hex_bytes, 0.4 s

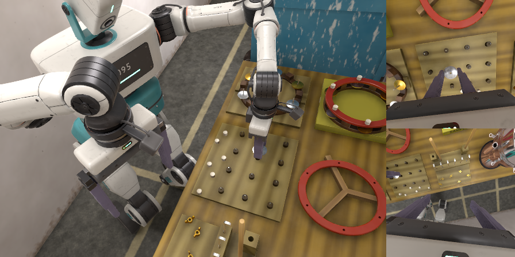R -157 502 287, 0 100 0, -69 0 -72, 128. L 126 755 537, 0 100 -1, -38 -1 -93, 43. Base. Camera 820, -8 76 64, 99 11 0

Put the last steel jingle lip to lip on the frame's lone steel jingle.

8008008008008008000005FA3D17B7800800800B0F800800800
